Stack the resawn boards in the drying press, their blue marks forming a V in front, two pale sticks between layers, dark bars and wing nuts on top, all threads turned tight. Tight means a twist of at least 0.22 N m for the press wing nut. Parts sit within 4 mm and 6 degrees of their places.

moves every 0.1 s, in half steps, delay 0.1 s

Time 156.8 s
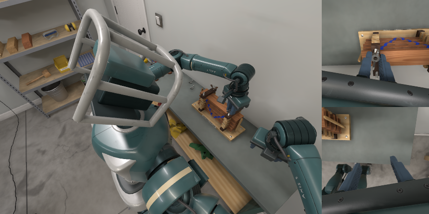C549 R573633302518597518575499433064e557597220 L562641355506600501471500596017e502597404

hold
hold
L500504500
L500496500
L500494500
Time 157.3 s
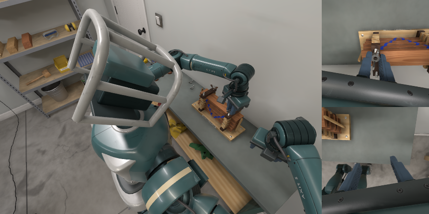C549 R573633302518597518575499433064e557597220 L562641355506600501470500596017e502597404

L500494500
hold
hold
L500502502
L500506502502500498500
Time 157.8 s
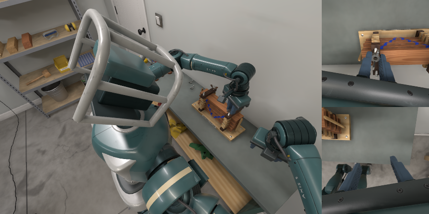C549 R573633302518597518575499433064e557597220 L562641355506600501470500596017e502597404

L500512502
L500516500
hold
L500516500
